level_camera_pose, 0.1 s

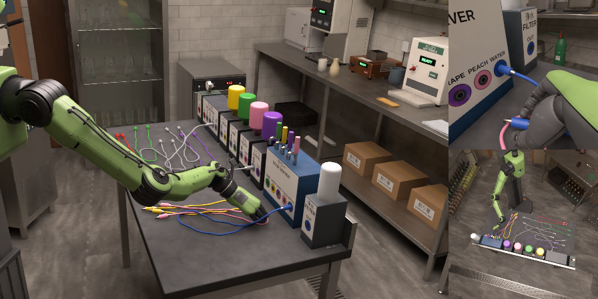R 150 818 1243, 46 80 39, 64 0 -77, 13, tips 15 27 125, 15 67 126, 6 44 74, -10 40 66. Base. Camera 845, 2 42 91, 100 -4 0
R538705561546580539564500423013t500500500i500500500m500500500r500500500 B500500500

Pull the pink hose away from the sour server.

R538707560545581539564501423013i500499500r500500499
